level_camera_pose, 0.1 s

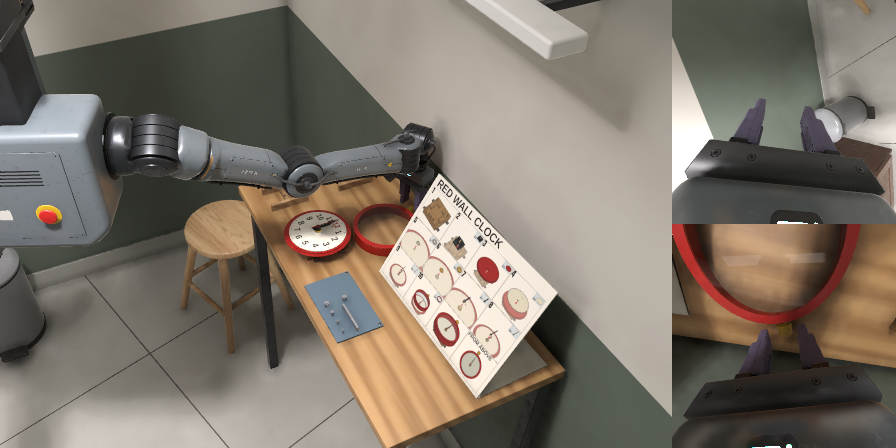R 202 1229 1430, 0 100 0, -72 0 69, 38. L -842 1260 1476, -4 57 82, -18 80 -57, 50. Base. Camera 1279, 0 68 74, 100 0 0
R550807608500600500428500569038 L290815619496557582482580443050 B500500500

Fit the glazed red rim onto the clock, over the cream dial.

R550812608500600499428501570038
